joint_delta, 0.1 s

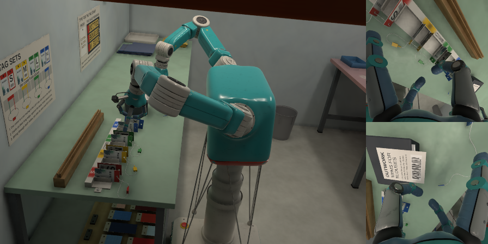R joints 121 86 -109 131 -75 67 87, 381 -281 126, 11 6 -99, -90 43 -8, 20, tips 0 -19 112, 96 0 108, 0 14 111, -96 0 109. L joints 117 66 -89 117 -72 69 72, 435 149 187, 20 -17 -96, 98 -2 21, 20, tips 0 20 111, 96 0 108, 0 -14 112, -96 0 108. Torso joints 314. Base. Camera 227 1302 788, 0 -89 -46, -100 -5 8

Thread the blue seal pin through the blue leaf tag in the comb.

R497493496510495499546496t500505500i499500501m500500500r500500500 L498506500503500500496496t500495500i500500501m500500500r500500500 B500500500
